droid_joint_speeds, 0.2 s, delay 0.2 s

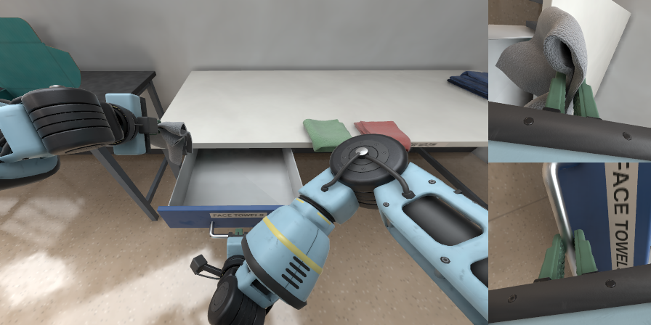R joints 121 -4 -126 121 -151 100 48, 415 15 695, 79 1 -62, 62 1 79, 14. L joints 124 54 -80 126 43 -81 -16, 594 225 943, 82 1 -57, 57 1 82, 11. Torso joints 281. Base. Head 0 46. Camera 232 0 1183, 70 0 -72, 0 -100 0

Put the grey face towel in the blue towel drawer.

[0.01, -0.15, -0.05, 0.08, 0.11, 0.11, 0.17, 0.91, -0.01, 0.00, 0.00, 0.00, -0.01, 0.00, 0.00, 0.95, 0.002, 0.000, 0.000, 0.00, 0.00, 0.00]
